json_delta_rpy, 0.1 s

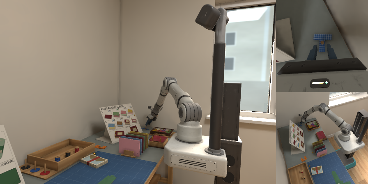R 520 -603 859, 51 -18 -84, -34 -94 0, 31. Camera -40 1089 1277, 37 -93 -6, -93 -37 3

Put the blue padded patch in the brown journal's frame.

{"arm": {"position": {"x": 6.0, "y": -1.9, "z": -7.4}}}
